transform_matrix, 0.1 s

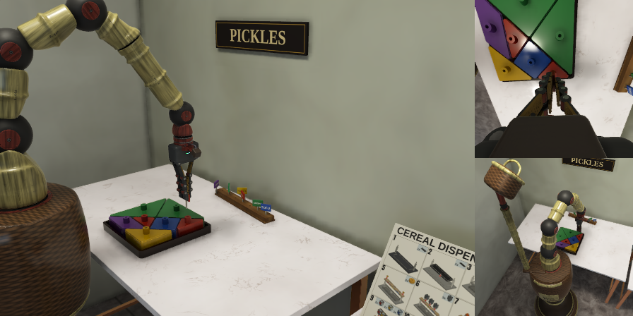R 492 -226 159, 1 1 -100, 96 -29 0, 5. Base. Camera -617 -1189 757, 79 53 -31, 56 -83 -1
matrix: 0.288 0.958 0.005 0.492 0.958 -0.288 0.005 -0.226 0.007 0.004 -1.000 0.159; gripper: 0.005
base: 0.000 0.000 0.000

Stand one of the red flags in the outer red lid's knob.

matrix: 0.278 0.960 0.007 0.487 0.960 -0.278 0.004 -0.225 0.006 0.006 -1.000 0.150; gripper: 0.000
